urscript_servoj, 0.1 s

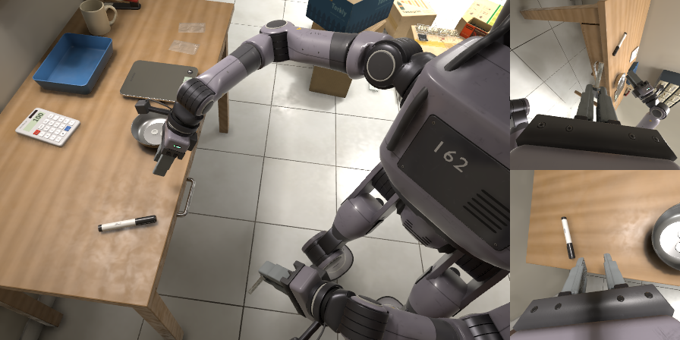R joints 18 70 -18 102 -124 68 52, 485 -487 106, 50 -11 -86, -49 -85 -18, 34. L joints 31 -6 -35 93 -134 75 57, 447 -121 128, 16 -80 -58, 11 -57 81, 12. Torso joints 333. Camera 629 10 798, -38 -42 -83, -79 61 5
servoj([0.3064, 1.2261, -0.3054, 1.7735, -2.1601, 1.1881, 0.9037]) # right
rq_move(164) # right
servoj([0.5410, -0.0995, -0.6099, 1.6174, -2.3360, 1.3092, 0.9936]) # left
rq_move(223) # left
set_torso([0.333])

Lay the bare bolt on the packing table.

servoj([0.3678, 1.1607, -0.3286, 1.8329, -2.1105, 1.2119, 0.8514]) # right
rq_move(255) # left
